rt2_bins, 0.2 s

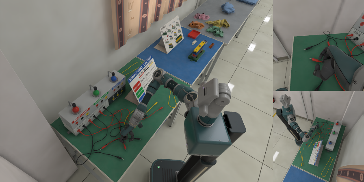R 438 -76 41, -16 44 -88, 93 36 1, 10, tips 17 29 106, 17 66 108, 6 44 74, -10 41 66, -22 39 59. Base. Camera 403 467 1249, 0 -65 -76, -100 -5 5

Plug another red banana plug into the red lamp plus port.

0 129 129 127 128 128 128 228 128 128 128 128 128 128 128 128 128 128 128 128 128 128 128 128 128 128
